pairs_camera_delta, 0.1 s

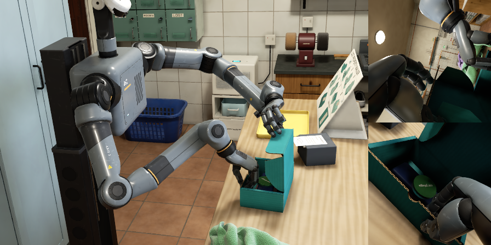R 199 202 1539, 2 92 40, 99 4 -14, 0, tips 17 39 123, 24 54 125, 6 51 123, -13 47 120. L 314 37 1542, 35 82 -45, 58 19 79, 61, tips 17 -8 124, 27 -86 125, 6 -84 124, -13 -41 65. Base. Camera 1688, -5 -92 -39

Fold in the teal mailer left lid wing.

R: position x=-2 y=+16 z=+7 rotation rx=+0.1 ry=-0.8 rz=+1.3 thumb thumb_x=+5 thumb_y=+33 thumb_z=-17 index index_x=-2 index_y=-22 index_z=-11 middle middle_x=+0 middle_y=-8 middle_z=-4 ring ring_x=+0 ring_y=-4 ring_z=-2 | L: position x=+5 y=-5 z=+1 rotation rx=-4.6 ry=-1.8 rz=+7.4 grip=-3 thumb thumb_x=-1 thumb_y=-2 thumb_z=+0 index index_x=+0 index_y=+3 index_z=+0 middle middle_x=+0 middle_y=+2 middle_z=+0 ring ring_x=+0 ring_y=+0 ring_z=+1 | base forward=+0 left=+0 turn_left=+0.0
